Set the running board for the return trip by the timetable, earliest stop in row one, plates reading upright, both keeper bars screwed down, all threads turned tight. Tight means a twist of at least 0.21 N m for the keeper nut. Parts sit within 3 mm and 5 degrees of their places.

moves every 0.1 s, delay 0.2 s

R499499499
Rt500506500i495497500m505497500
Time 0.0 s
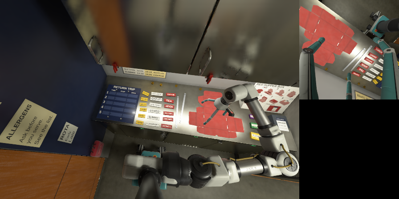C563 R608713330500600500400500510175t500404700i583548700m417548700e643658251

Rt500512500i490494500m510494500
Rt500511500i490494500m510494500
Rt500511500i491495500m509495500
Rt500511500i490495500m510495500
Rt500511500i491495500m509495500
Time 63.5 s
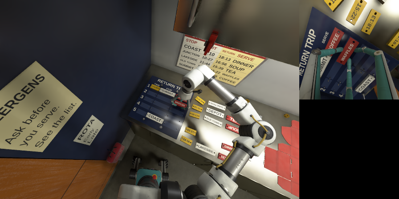C563 R549696339500600500457500410040t500471699i521513698m478513698e613637278

R500506499e503501497
R499507499
R499507500
R499507499t500510498i498493499m501494499
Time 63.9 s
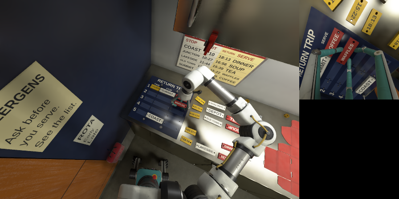C563 R549698339500600501457501410040t500471699i521513698m478513698e613637278

hold
R499501499
hold
hold
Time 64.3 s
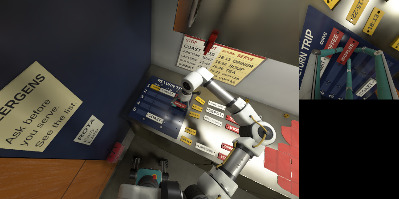C563 R550700339500600501457501410041t500470699i521514699m478513698e613638278

Rt500505499i499496499m500497499
Rt500499500i500500501m500500501
Ri501500500m499500500
R499498499t500499500i502501500m498501500
R499489499t500499500i503501500
R501479498t500498500i503501500m497501500
R512468492t500496500i506503500m495502500
R528465483t500497500i506502500m495503501
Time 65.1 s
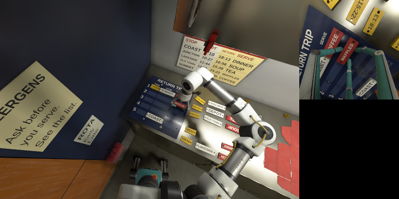C563 R550699339500600501457501410045t500468699i523515699m476514698e613637278

R547473474500501500500t500499500m496502501
R560484466
R567494462499501500500
R569498461499501500500
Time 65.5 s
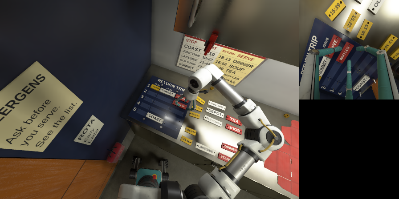C563 R560689334500600501457501410056t500465699i529517699m471517699e622635267

R570499461499502500500e533513440
R569500461e529513438
R565505463
R557512467499501500500
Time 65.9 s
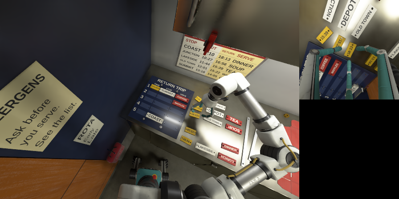C563 R584688321499600501455500411056t500465699i529517699m470517699e633639247

R539520477
R521523487499501499500
R507517495
R501508498
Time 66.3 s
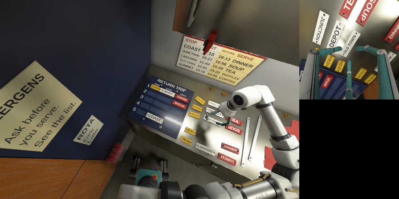C563 R601693311499600500454499411056t500465699i529517699m470517699e638645233

hold
hold
hold
R499504500
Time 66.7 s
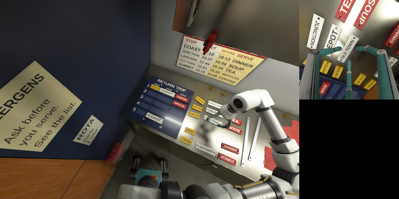C563 R603696311500600500454500411056t500465699i529517699m470517699e638645232

R499509500
R499514500
R499514500
R498511500
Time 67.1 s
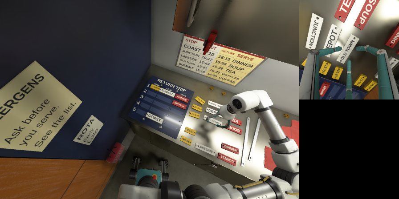C563 R603699311500600500454500411056t500465699i529517699m470517699e638646232

R499508499
R499504499
R499501499501500500500
hold
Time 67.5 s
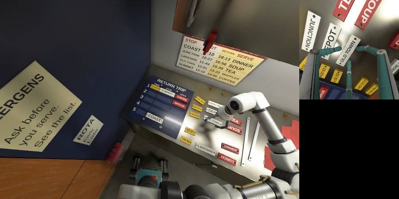C563 R603703311500600500454500411056t500465699i529517699m470517699e639647231

hold
hold
Rt500504500i496498500m504498500
hold
Rt500504500m504498500
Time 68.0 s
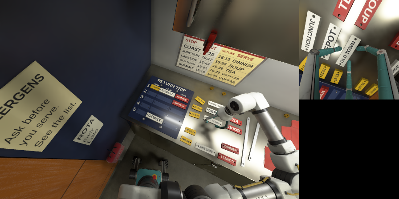C563 R603703311500600500454500411054t500466699i529517699m471517699e639647231

Rt500504500i497498500m504497500
Rt500504500i497498500
Rt500502500m503498499
Rt500506498i493495498m508495497
Rt500507498i492495498m509494497
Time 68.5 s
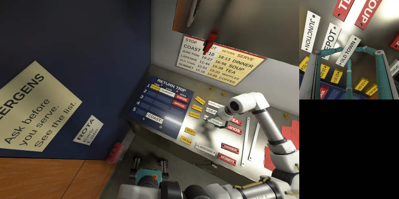C563 R603703311500600500454500411045t500470700i524515699m476515700e639647231

R499493499t500509498i492494498
R499483499i495495499m505494499
R493469502i497494499m504494499
R482456508
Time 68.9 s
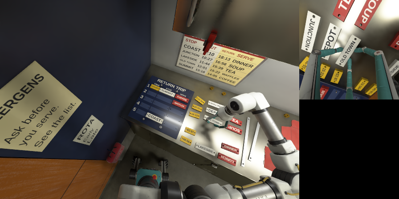C563 R603700311500600500454500411039t500471699i521514699m480514698e639647231

R466458516e489481535
R447471526m503493499e483480548
R434486533500499499500e478481555
R427495536e472482560
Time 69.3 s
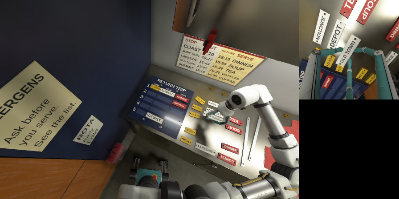C563 R594689316500600500454500411039t500471699i521513699m480514699e635641241

R425498537500499500500i498493499m503493499
R424498537
R424499537
R424499537501499501500
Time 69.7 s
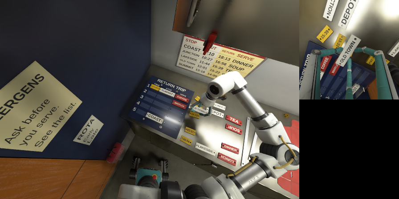C563 R569688328501600500455500411040t500471699i521513699m479513699e625635262

R425499536m501493499
R425498537501499500500e446490550
R427501536
R430506534
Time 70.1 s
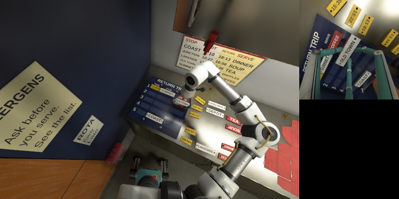C563 R541688342500600500456500410040t500470699i521513699m479513699e608632281

R443513527
R463520517
R482520507
R494513502
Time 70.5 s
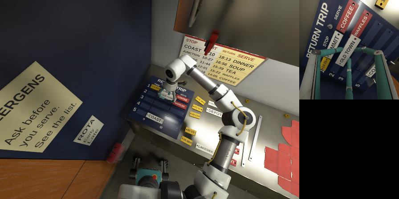C563 R525692351501600500456500410040t500470699i521513699m479513699e592632293

hold
hold
R499499498500499500500
hold
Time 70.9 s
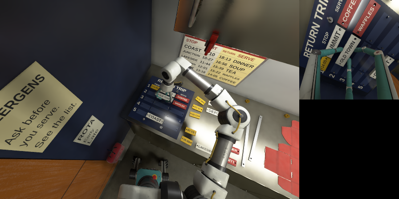C563 R524695351500600500456500410040t500470699i521513699m479513699e591633294

hold
R499501499
R499504499501500501500
R499507499
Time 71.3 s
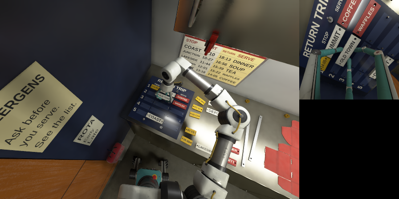C563 R524696351500600500456500410040t500470699i521513699m479513699e591634294

R499508499
R499507499
R499507499
hold
